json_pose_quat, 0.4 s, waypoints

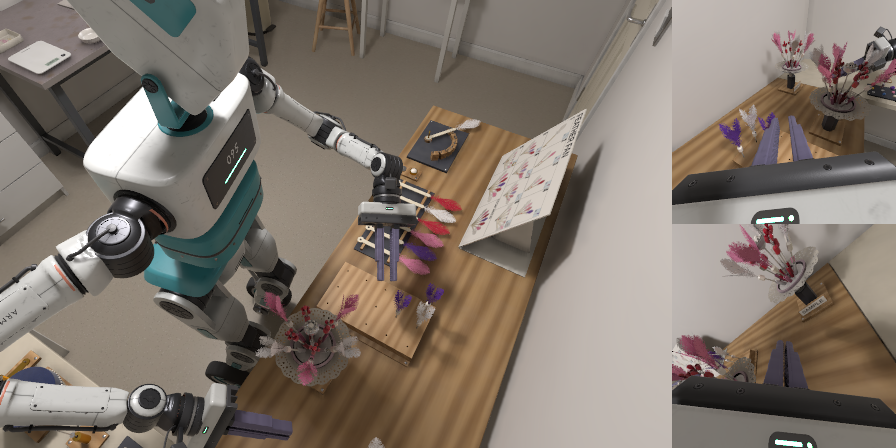R 376 -398 136, 85 20 -50, -30 -59 -75, 4. L 492 -38 180, 24 -87 -42, -94 -33 13, 18. Base. Camera 516 -488 1006, -18 55 -82, 96 29 -1
{"right": {"position": [0.376, -0.398, 0.136], "rotation": [0.297, -0.795, 0.342, -0.404], "gripper": 0.004}, "left": {"position": [0.492, -0.038, 0.180], "rotation": [0.356, 0.707, -0.459, 0.403], "gripper": 0.018}, "base": [0.000, 0.000, 0.000]}

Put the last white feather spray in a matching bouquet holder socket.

{"right": {"gripper": 0.007}, "left": {"position": [0.545, -0.014, 0.107], "rotation": [0.290, 0.714, -0.408, 0.489]}}
